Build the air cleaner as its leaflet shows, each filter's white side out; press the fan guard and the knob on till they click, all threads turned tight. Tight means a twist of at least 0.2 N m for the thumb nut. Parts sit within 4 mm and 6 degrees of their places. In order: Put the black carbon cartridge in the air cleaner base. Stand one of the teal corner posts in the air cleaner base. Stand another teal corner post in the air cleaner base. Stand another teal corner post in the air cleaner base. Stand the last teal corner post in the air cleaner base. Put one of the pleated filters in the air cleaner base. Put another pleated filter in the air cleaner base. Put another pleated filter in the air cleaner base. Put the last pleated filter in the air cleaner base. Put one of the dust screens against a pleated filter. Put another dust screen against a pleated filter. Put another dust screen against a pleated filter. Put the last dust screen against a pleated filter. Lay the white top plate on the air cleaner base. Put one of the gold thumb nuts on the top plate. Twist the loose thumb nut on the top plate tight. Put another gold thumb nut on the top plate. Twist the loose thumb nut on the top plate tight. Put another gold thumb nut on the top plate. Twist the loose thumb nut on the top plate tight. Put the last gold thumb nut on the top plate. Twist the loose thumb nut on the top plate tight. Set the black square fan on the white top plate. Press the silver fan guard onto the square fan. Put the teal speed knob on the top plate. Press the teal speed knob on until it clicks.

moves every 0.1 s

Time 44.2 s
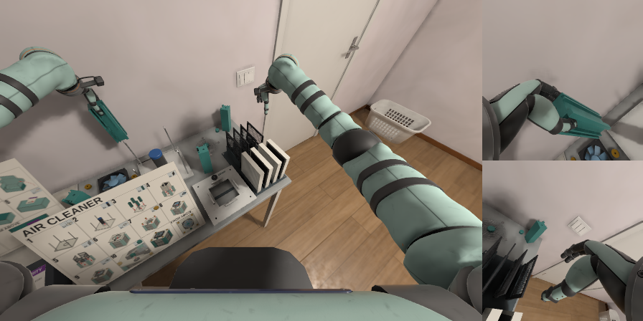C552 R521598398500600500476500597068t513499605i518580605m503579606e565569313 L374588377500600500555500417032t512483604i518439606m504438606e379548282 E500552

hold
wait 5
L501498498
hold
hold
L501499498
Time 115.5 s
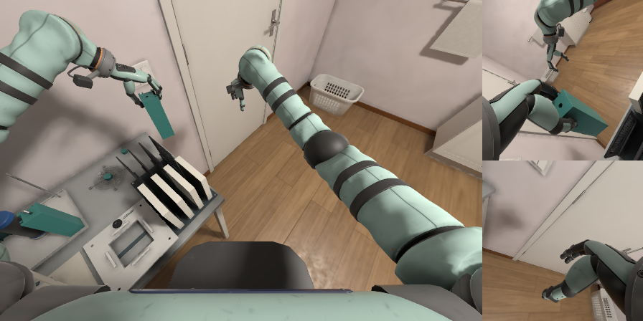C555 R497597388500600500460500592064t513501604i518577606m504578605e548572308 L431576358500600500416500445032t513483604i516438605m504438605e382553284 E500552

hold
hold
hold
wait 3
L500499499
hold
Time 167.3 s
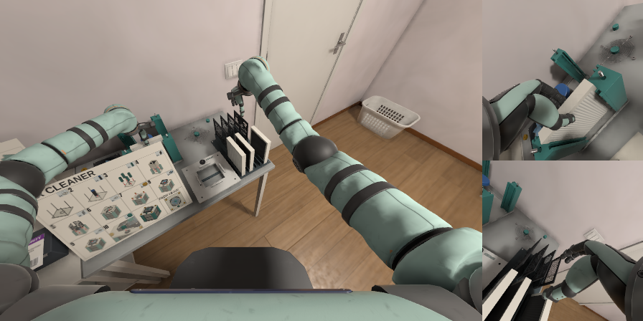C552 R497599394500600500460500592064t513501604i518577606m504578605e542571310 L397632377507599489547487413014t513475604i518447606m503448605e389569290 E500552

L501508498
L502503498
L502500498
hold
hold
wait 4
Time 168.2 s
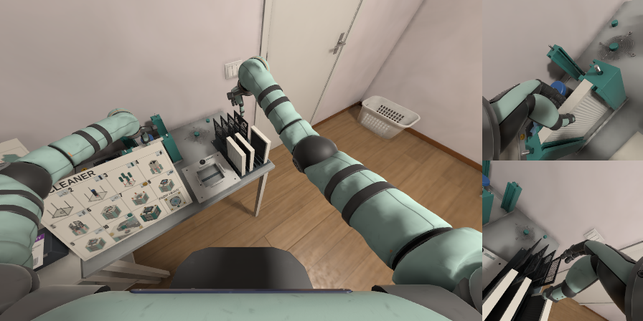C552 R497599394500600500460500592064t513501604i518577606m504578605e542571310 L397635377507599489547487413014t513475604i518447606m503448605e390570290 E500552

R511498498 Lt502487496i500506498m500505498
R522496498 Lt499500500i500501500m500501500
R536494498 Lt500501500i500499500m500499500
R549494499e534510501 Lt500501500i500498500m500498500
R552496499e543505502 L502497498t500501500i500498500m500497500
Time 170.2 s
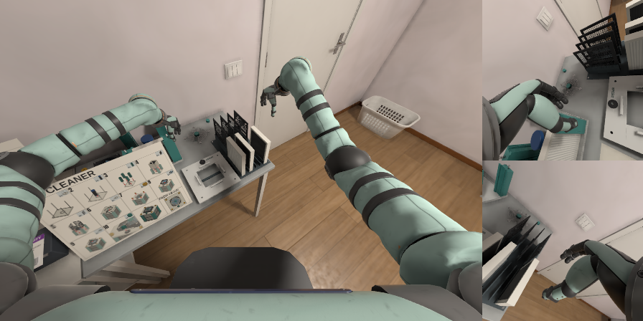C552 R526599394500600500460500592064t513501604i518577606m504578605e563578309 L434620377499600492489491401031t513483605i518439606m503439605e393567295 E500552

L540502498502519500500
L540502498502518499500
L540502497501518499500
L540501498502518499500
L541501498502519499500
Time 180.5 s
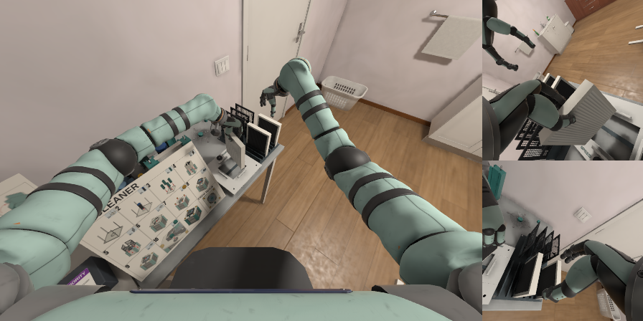C552 R526599394500600500460500592064t513501604i518577606m504578605e562579309 L493621376500600500412500453014t513476604i517449605m504450605e426573309 E500552

L500476498
L499462498
L499450498
L500445498
L500445499
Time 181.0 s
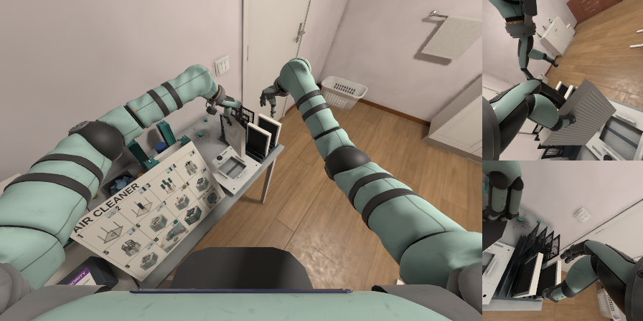C552 R526599394500600500460500592064t513501604i518577606m504578605e563579309 L493598376500600500412501453014t513476604i517449605m504450605e423563312 E500552

L493452502
L484461505500499500500
L470477511500497500500
L457491516500496500500
L451498518500496500500
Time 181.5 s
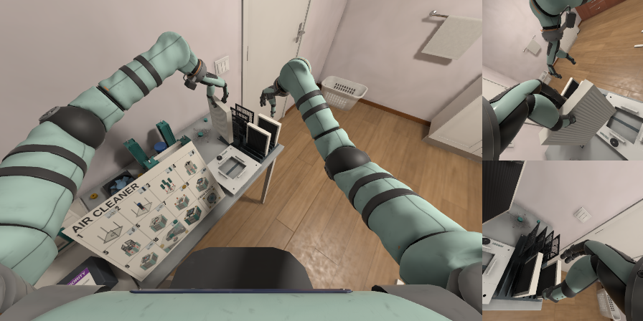C552 R526599394500600500460500592064t513501604i518577606m504578605e563579309 L477584382501600500414501449014t514476604i517449605m504450605e418554312 E500552

L449499517500496500500
L449499513500496500500
L448499507500495501500
L448499504500495501500
L447498501500495500500
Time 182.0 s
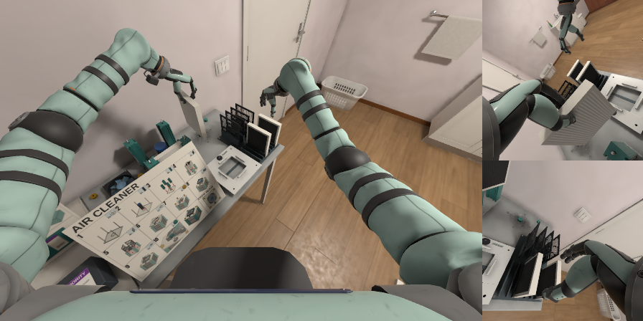C552 R526599394500600500460500592064t513501604i518577606m504578605e563579309 L449585388501600500418501442014t513476604i517449605m504450605e409554308 E500552

L447499496500495500500
L448499491500496501500e476497486
L449499486500496501500
L449498483500495500500
L451499479500495500500
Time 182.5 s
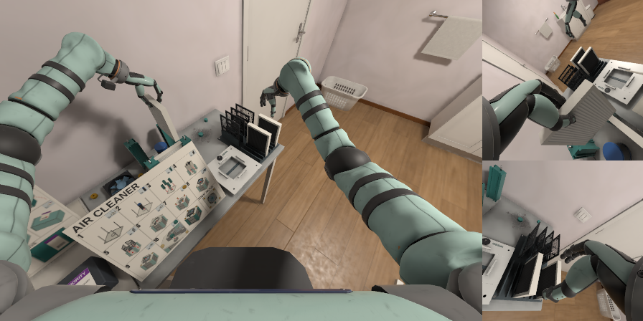C552 R526599394500600500460500592064t513501604i518577606m504578605e563579309 L419585382501600500424501435014t514476604i517449605m504450605e394554298 E500552

L453499475499496501500
L455498472499496500500
L458499471500496500500
L465504475500497500500
L474509481499498500500
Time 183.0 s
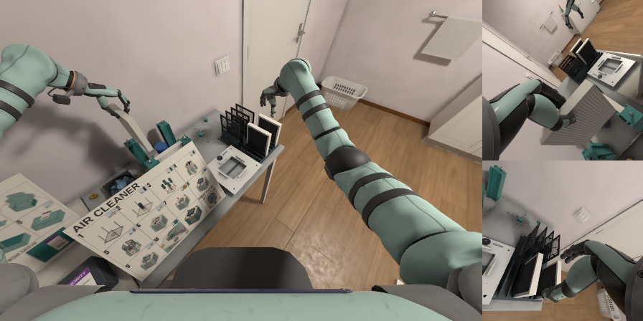C552 R526599394500600500460500592064t513501604i518577606m504578605e563579309 L398586369501600501428501430014t514476604i517449605m504450605e379554283 E500552

L486510489499498500500
L497508496
hold
hold
hold
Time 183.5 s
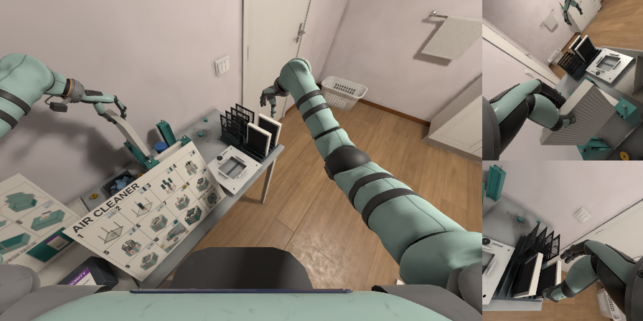C552 R526599394500600500460500592064t513501604i518577606m504578605e563579309 L394590367501600500430500429014t514476604i517449605m504450605e377555280 E500552

L501498498
hold
hold
hold
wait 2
L502498499
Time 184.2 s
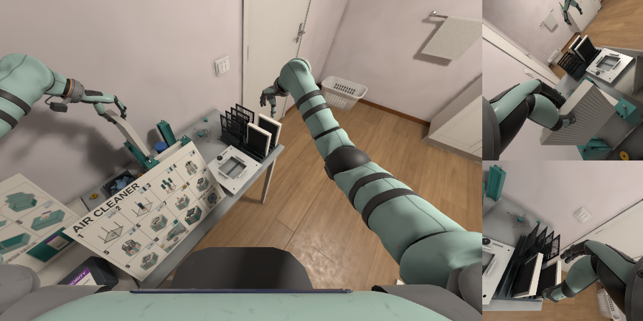C552 R526599394500600500460500592064t513501604i518577606m504578605e563579309 L394590367501600500430500429014t514476604i517449605m504450605e377555280 E500552

L503498499
hold
hold
hold
L501500498
L500502497
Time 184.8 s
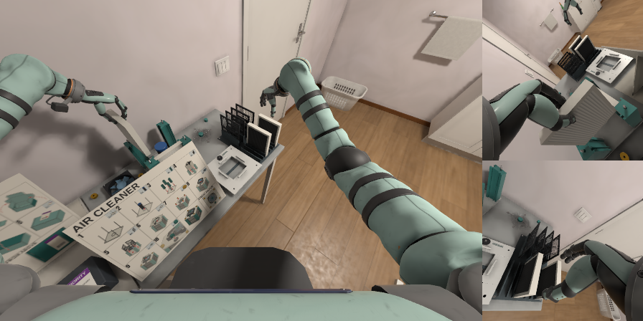C552 R526599394500600500460500592064t513501604i518577606m504578605e563579309 L395591367501600500430500429014t514476604i517449605m504450605e378556280 E500552

L500504496
L500506495
L500506496
L501505497
L501504498
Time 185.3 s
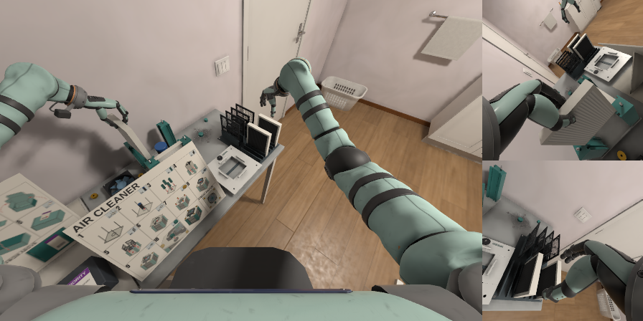C552 R526599394500600500460500592064t513501604i518577606m504578605e563579309 L394594366501600500430500429014t514476604i517449605m504450605e377557278 E500552

L501504498
L501503499
L502501499
hold
hold
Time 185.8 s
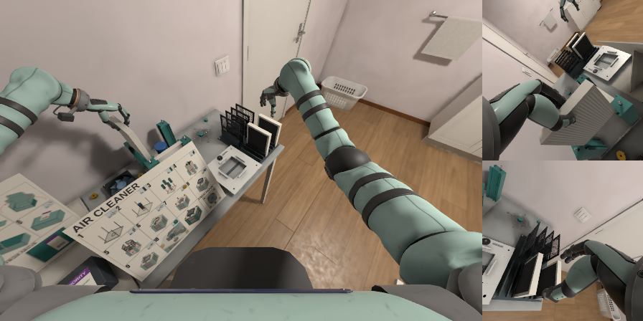C552 R526599394500600500460500592064t513501604i518577606m504578605e563579309 L394597366501600500430500429014t513476604i517449605m504450605e377558278 E500552

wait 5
L501500499
L501502499
L501507500499501500500
L500512501498501500500
L500518501498500500500
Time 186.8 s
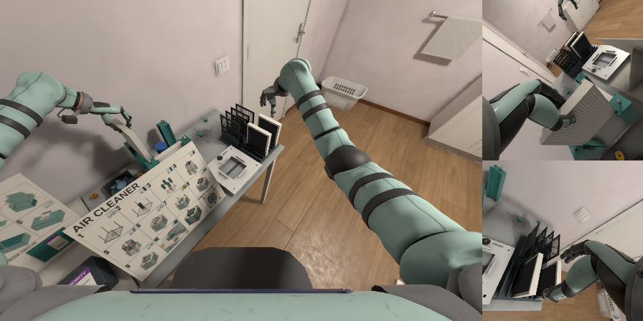C552 R526599394500600500460500592064t513501604i518577606m504578605e563579309 L394601366501600498429499430014t513476604i517449605m504450605e378560280 E500552

L501524500
L501529500500500500500
L501533499e506513505
L501535498e507515504
L501534498
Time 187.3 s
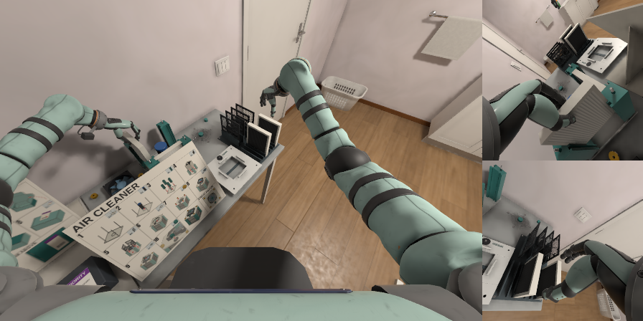C552 R526599394500600500460500592064t513501604i518577606m504578605e563579309 L394618367501600497429499430014t514476604i517449605m504450605e381568281 E500552

L502532499
L502530499
L501523499
L501516498
L501508498
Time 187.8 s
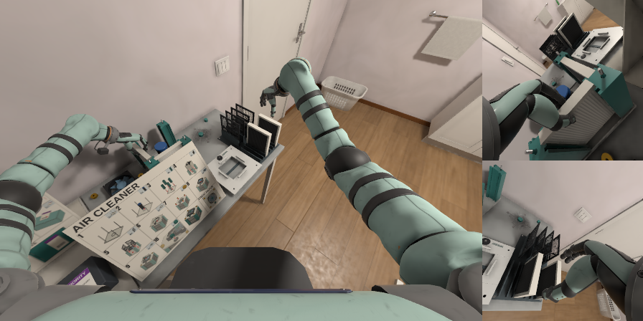C552 R526599394500600500460500592064t513501604i518577606m504578605e563579309 L394634367501600497429499430014t514476604i517449605m504450605e386576283 E500552

L501502498
hold
L501498499
L501498499
hold
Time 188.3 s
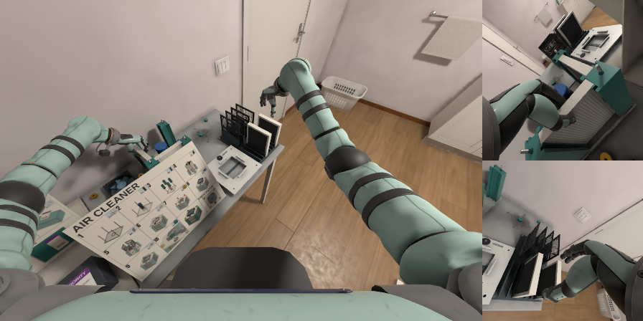C552 R526599394500600500460500592064t513501604i518577606m504578605e563579309 L394635367501600497429499430014t514476604i517449605m504450605e386576283 E500552

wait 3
Lt502488497i500507498m500504498
Lt500501500i500501500m500501500
Li500499500m500499500
Lt500501500i500498500m500498500
Lt500501500i500498500m500498500
Lt500502500i500497500m500497500
Lt500507500i500492500m500492500
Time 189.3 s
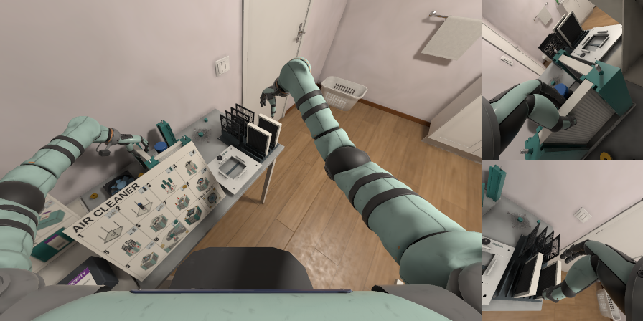C552 R526599394500600500460500592064t513501604i518577606m504578605e563579309 L394635367501600497429499430022t513480605i517445606m504446605e386576283 E500552

Lt499504500m500492500
Li501496500
hold
Lt500499500
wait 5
L501494499
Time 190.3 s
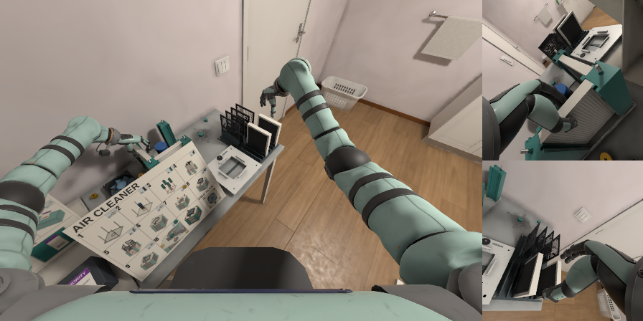C552 R526599394500600500460500592064t513501604i518577606m504578605e563579309 L394635367501600497429499430031t513482605i518439606m504439605e386576283 E500552

L501487499m499500500
L502478498
L501469498
L501469498
L501476498
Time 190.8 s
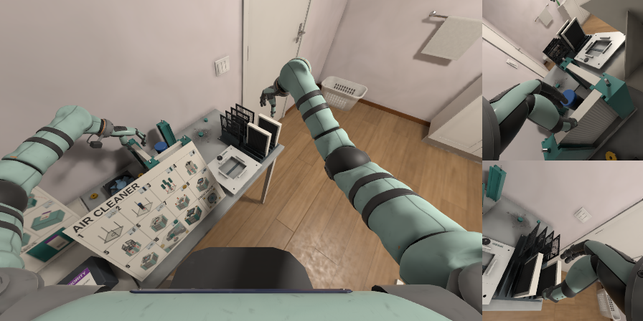C552 R526599394500600500460500592064t513501604i518577606m504578605e563579309 L394624367501600497429499430031t513482605i518439606m503439605e382571281 E500552

L501484499
hold
hold
hold
B503498500
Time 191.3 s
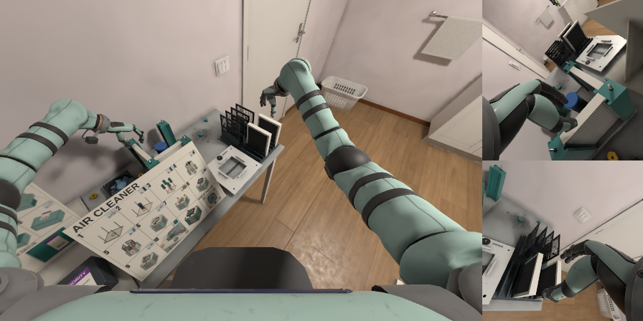C552 R526599394500600500460500592064t513501604i518577606m504578605e563579309 L394620367501600497429499430031t513482605i518439606m503439605e382569281 E500552

B511491500
B522481501
B532472501
B539466501
B542464501
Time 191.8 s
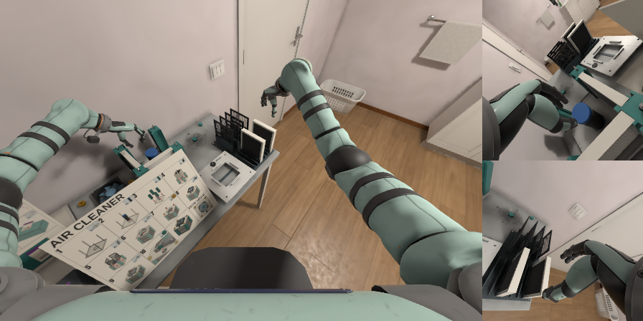C552 R528598395501600501460500592064t513501604i518577606m504578605e568579314 L395620368501600498429499430031t513482605i518439606m503439605e386569286 E500552

B541465501
B535470501
B526478501
L495496492501500500500 B515487501
L495497493
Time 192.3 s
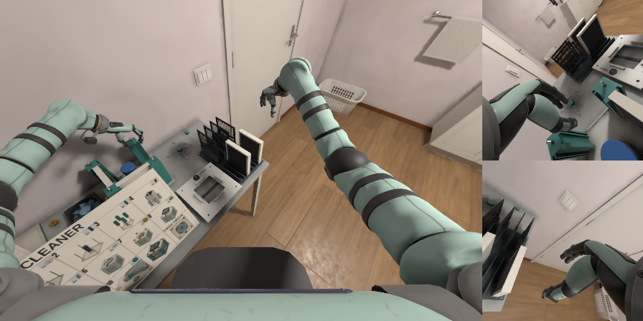C552 R525600392500600500460500592064t513501604i518577606m504578605e561579306 L393620365500600497429498430031t513482605i518439606m503439605e379569277 E500552

hold
L499499497
hold
hold
hold
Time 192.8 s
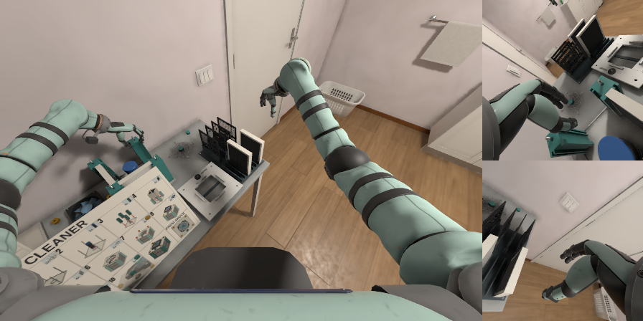C552 R526599394500600500460500592064t513501604i518577606m504578605e564579310 L394620367501600497429499430031t513482605i518439606m503439605e382569282 E500552

hold
hold
hold
L506498498t500499500m500501500
L514499500
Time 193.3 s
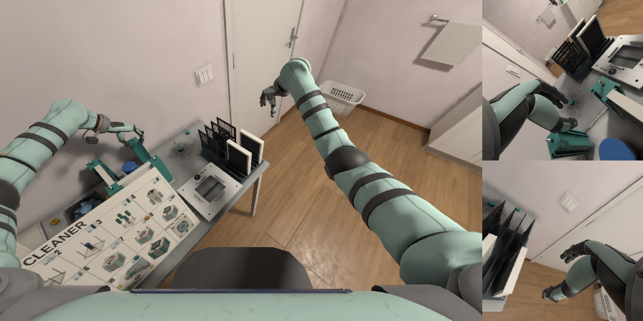C552 R526599394500600500460500592064t513501604i518577606m504578605e563579309 L394620367501600497429499430031t513482605i518439606m503439605e382569281 E500552

L526500501
L537500502
L546500502
L553500502501500500500
L555501502
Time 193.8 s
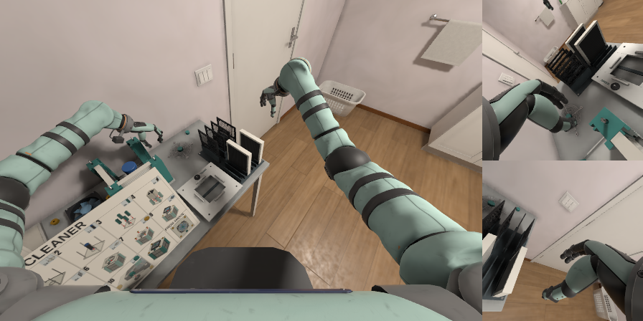C552 R526599394500600500460500592064t513501604i518577606m504578605e563579309 L415621368500600498429498430029t513482605i518439606m503440605e384571283 E500552

L555501502
L554500502
L554501502501501500500
L555501503
L555501502
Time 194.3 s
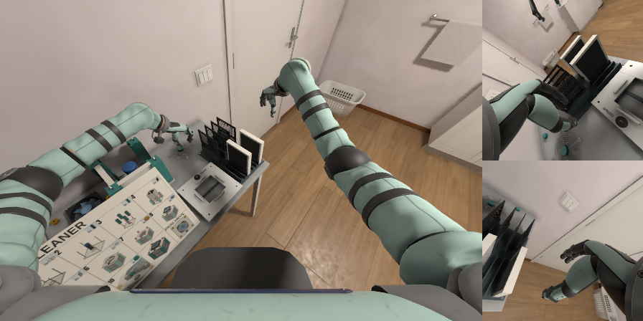C552 R526599394500600500460500592064t513501604i518577606m504578605e563579309 L442623370500600498429499430029t513482605i518439606m503440605e393575292 E500552

L555501502
L555500502501500499500
L554500503
L554501502501500500500
L554502502
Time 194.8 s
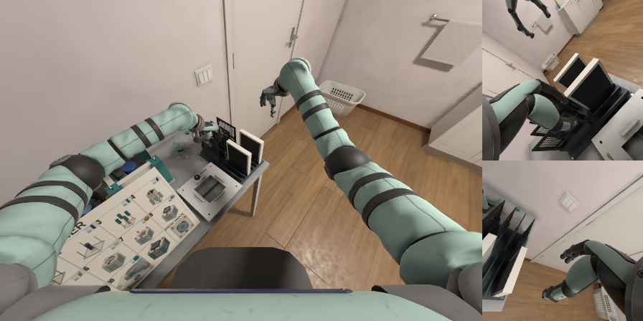C552 R526599394500600500460500592064t513501604i518577606m504578605e563579309 L472624372500600499429499430029t513481605i518439606m503440605e410577302 E500552

L552502502
L544504501501500500500
L534505501
L521505500
L510505499
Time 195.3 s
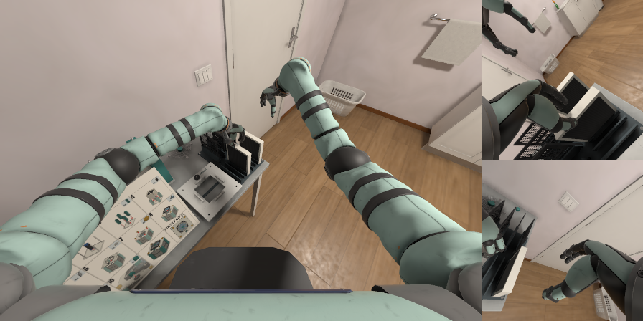C552 R526599394500600500460500592064t513501604i518577606m504578605e562579309 L496628374500600499428499430029t513481605i518439606m503440605e426579307 E500552

hold
L500499499
hold
hold
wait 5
L499499499
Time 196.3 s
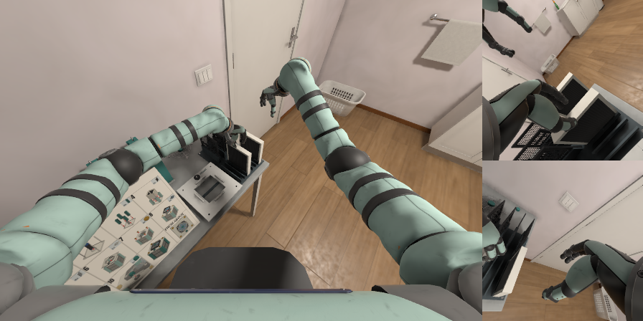C552 R526599394500600500460500592064t513501604i518577606m504578605e563579309 L497629374500600500428500430029t513481605i518439606m503440605e428579307 E500552

hold
hold
hold
L499502499
L499507499
L499513499501500500500
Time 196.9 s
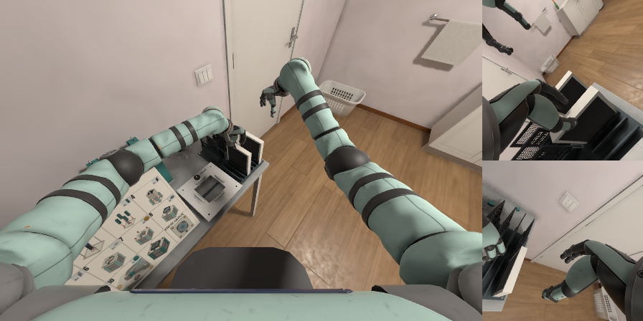C552 R526599394500600500460500592064t513501604i518577606m504578605e563579309 L497630374500600500428500430029t513481605i518439606m503440605e428580307 E500552

L499516499
L499513499
L500508499
hold
hold
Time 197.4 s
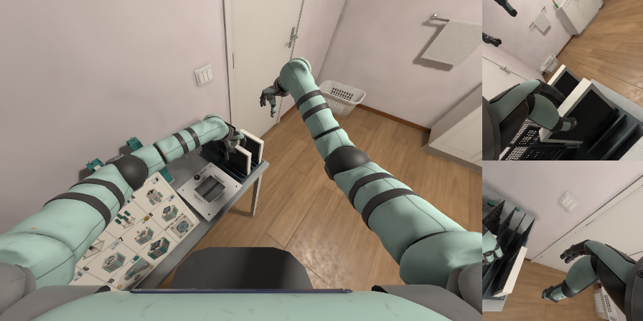C552 R526599394500600500460500592064t513501604i518577606m504578605e563579309 L496637375500600500428500430029t513481605i518439606m503440605e430583305 E500552

hold
L500499499t500495500i500507499m500505500
hold
Lt500495500i500506500m500505500
Lt500495500i500505500m500505500
Lt499500500i500501500m500505500
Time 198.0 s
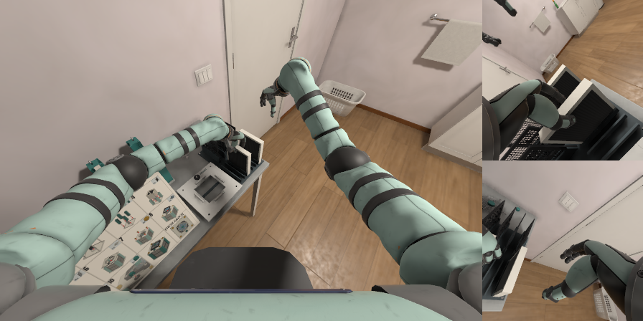C552 R526599394500600500460500592064t513501604i518577606m504578605e563579309 L496637375500600500428500430018t513477605i518446606m503446605e430583305 E500552

Li500499500m500505500
Lt500494498i500504499m500501499
Lt501484495i499510497m501503498
Lt502476492i499515495m501506497
Lt503475491i499516494m501508497
hold
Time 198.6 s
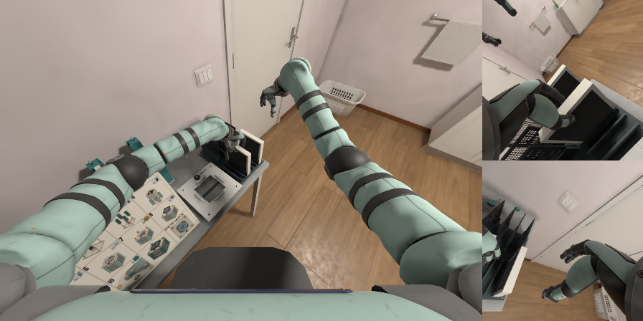C552 R526599394500600500460500592064t513501604i518577606m504578605e563579309 L496637375500600500429500430014t513475604i517447605m504448605e430583305 E500552

hold
Lm500508496
hold
hold
Li500514495
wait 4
Li499513496
hold
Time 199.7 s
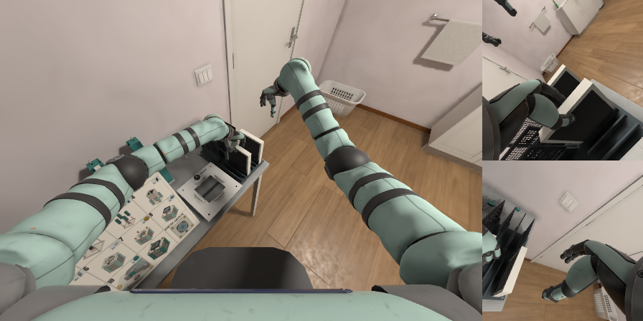C552 R526599394500600500460500592064t513501604i518577606m504578605e563579309 L496637375500600500429500430014t513474604i518447606m504448605e430583305 E500552

hold
hold
L500489498
L500477498
L500463499
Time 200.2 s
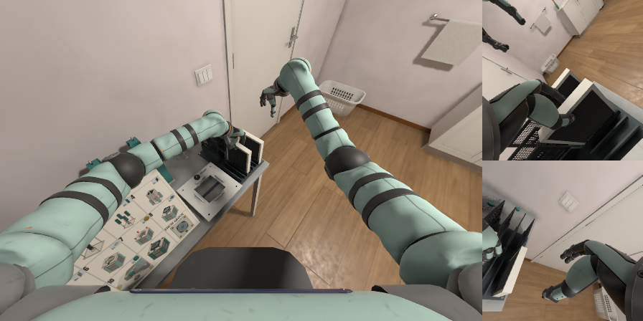C552 R526599394500600500460500592064t513501604i518577606m504578605e563579309 L496633374500600501429500430014t513474604i518447606m504448605e428581306 E500552

L500451499
L500445498e492472511
L500444498
L500444499
L499444499
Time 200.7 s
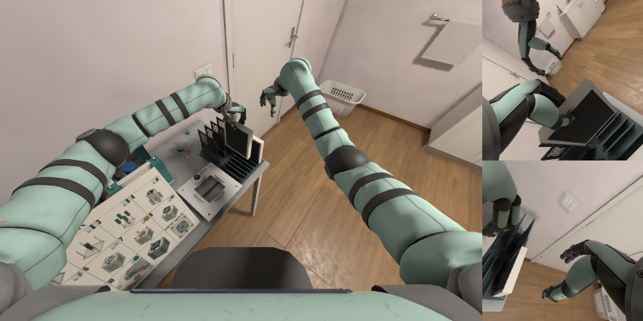C552 R526599394500600500460500592064t513501604i518577606m504578605e563579309 L496601375500600501429501430014t513474604i517446606m504448605e424567311 E500552

L497447498
L491454498
L476469497
L460484496
L450493496
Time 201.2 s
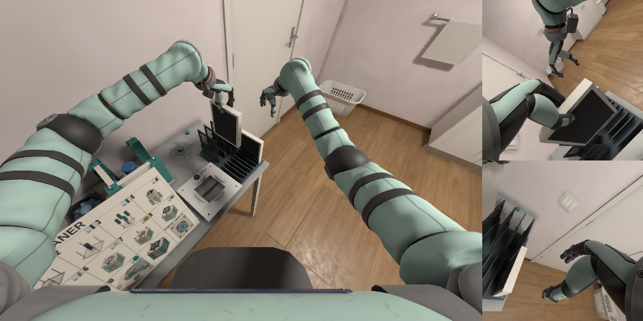C552 R526599394500600500460500592064t513501604i518577606m504578605e562579309 L486585374500600501429501430014t514474604i517446606m504448605e415557310 E500552

L446498496
L445500495
L445500495
L446500495
L447499495
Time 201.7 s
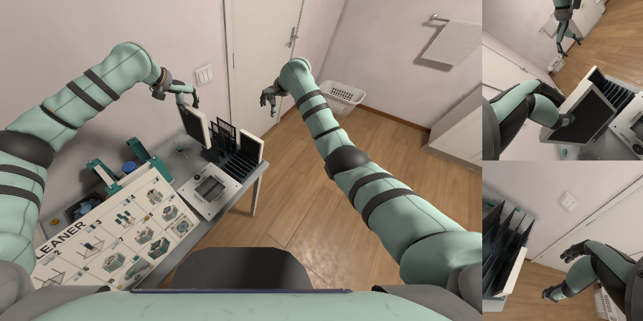C552 R526599394500600500460500592064t513501604i518577606m504578605e563579309 L454585372501600501428501430014t514474604i517446606m504448605e396558300 E500552

L447499495499500500500
L446500496
L446499496
L447499495
L448499495
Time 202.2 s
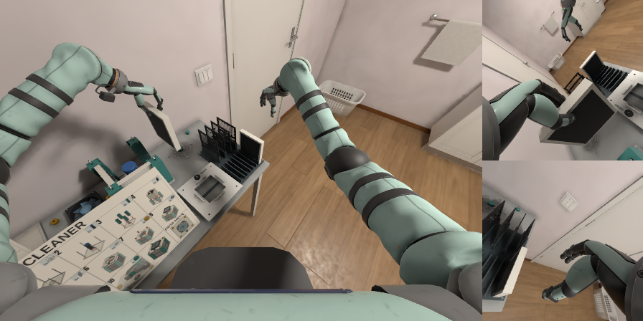C552 R526599394500600500460500592064t513501604i518577606m504578605e563579309 L427585370501600500428501430014t514474604i517446606m504448605e384557288 E500552

L448499495
L448498495
L449500495
L458504496
L470509497
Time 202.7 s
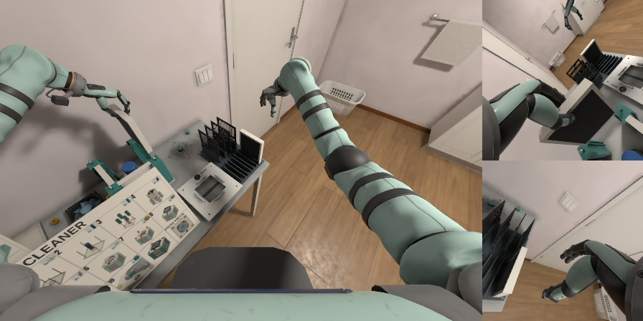C552 R526599394500600500460500592064t513501604i518577606m504578605e563579309 L397587368501600500428501430014t514474604i517446606m504448605e379556282 E500552

L485509498
L497508498
hold
L502499499
hold
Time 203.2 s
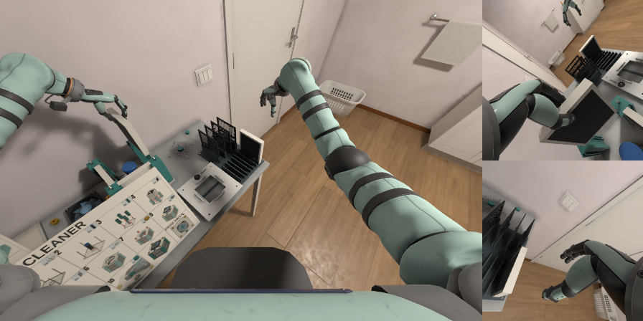C552 R526599394500600500460500592064t513501604i518577606m504578605e563579309 L394590368501600500428500430014t514474604i517446606m504448605e379558281 E500552

hold
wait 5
L503498498
hold
hold
hold
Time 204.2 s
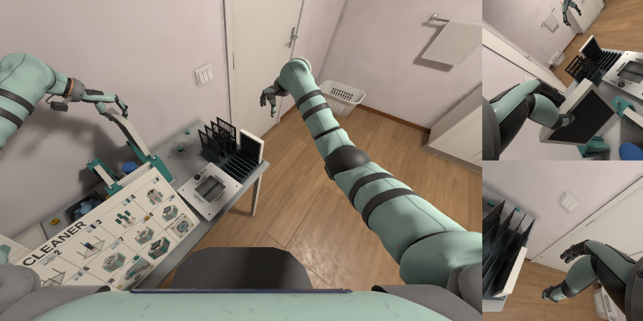C552 R526599394500600500460500592064t513501604i518577606m504578605e563579309 L395590368501600500428500430014t514474604i517446606m504448605e379558281 E500552

L502499498
L502502498
L502505498
L503507497
L503507497
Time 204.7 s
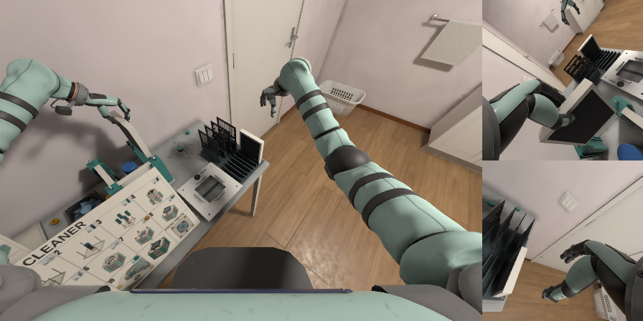C552 R526599394500600500460500592064t513501604i518577606m504578605e563579309 L395594367501600500428500430014t514474604i517446606m504448605e378559281 E500552

L502506498
L501504499
L501503499
L501502498
L501501498
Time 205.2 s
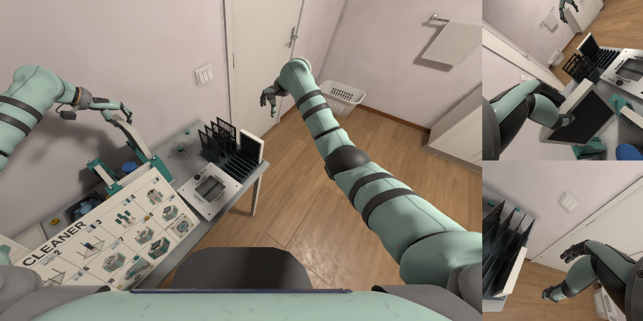C552 R526599394500600500460500592064t513501604i518577606m504578605e563579309 L395597367501600500428500430014t514474604i517446606m504448605e379561280 E500552

hold
hold
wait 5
L501500499
L500503499499500500500
L499507500499500499500
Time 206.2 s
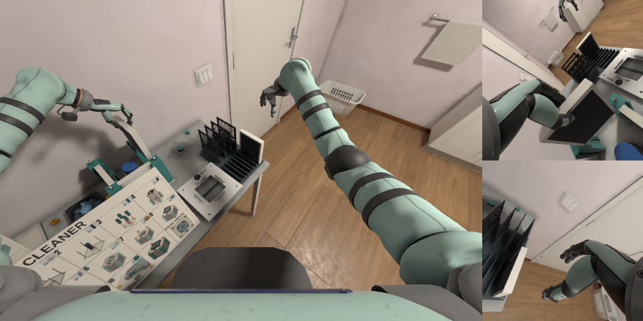C552 R526599394500600500460500592064t513501604i518577606m504578605e563579309 L395598367501600499428500430014t514474604i517446606m504448605e379561281 E500552

L499512500499500498500
L499519500499500498500
L499524499
L500529499
L501533499
